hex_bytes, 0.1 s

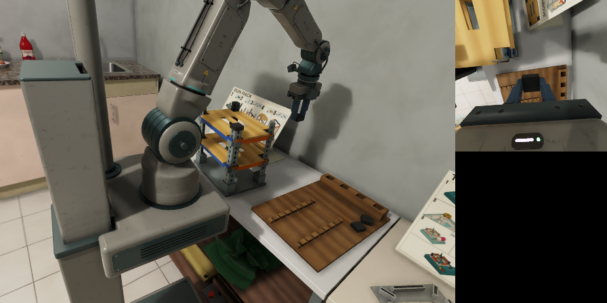R 288 281 863, 3 99 11, 84 -9 54, 34. Base. Camera 604, 5 47 88, 99 -11 0

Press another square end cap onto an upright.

8B67257C57D682F7F0C78800800800
